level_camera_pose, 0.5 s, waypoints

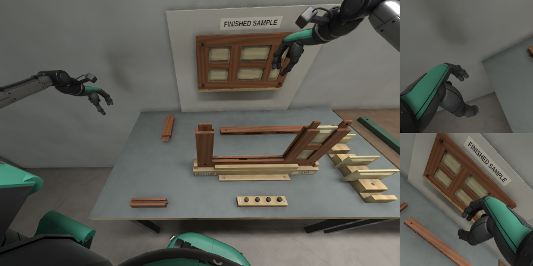R 278 192 489, -4 98 17, -18 -18 97, 28, tips 15 26 124, 23 68 126, 6 68 125, -10 40 66, -22 39 60. L -479 380 554, 11 99 -1, 13 -2 -99, 71, tips 15 -4 124, 24 -90 125, 6 -90 125, -10 -40 66, -22 -39 59. Base. Head 18 41. Camera 1325, -2 72 69, 100 3 0
R570548372496598517482482597028t500500500i500500500m500500500r500500500l500500500 L380595388511599499513498401071t500500500i500500500m500500500r500500500l500500500 B500500500 E500500

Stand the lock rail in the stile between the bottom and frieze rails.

R569548372496598517482482597027m500499500 L401598388519598491557481420073t500502500i500499500m500499500r500500501l500500501 E499500
